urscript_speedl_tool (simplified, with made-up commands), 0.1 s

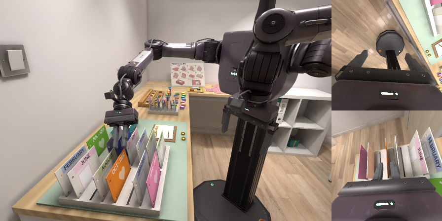R -148 317 491, 5 70 -72, -98 19 11, 20. L 227 244 422, 6 98 17, -61 -10 78, 110. Base. Camera 465, 1 36 93, 100 -3 0

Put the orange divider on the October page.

right: speedl(in_tool([-0.057, 0.000, 0.052, 0.00, 0.00, 0.00]), a=5)
right: rq_move(208)
left: speedl(in_tool([0.000, 0.000, 0.000, 0.00, 0.00, 0.00]), a=5)
left: rq_move(0)
set_base([0.000, 0.000, 0.00])
